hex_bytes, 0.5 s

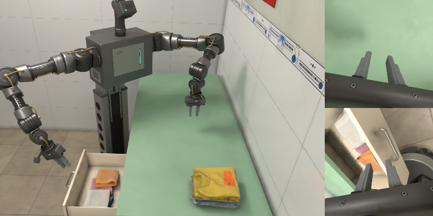R -465 1033 1074, 51 86 -2, -82 49 29, 28. L 219 932 1434, 0 100 0, -99 0 -17, 32. Base. Camera 1838, 2 53 85, 100 -3 0

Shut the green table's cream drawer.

8B1A009539437AC52CBF9800800800800800800B4F800800800
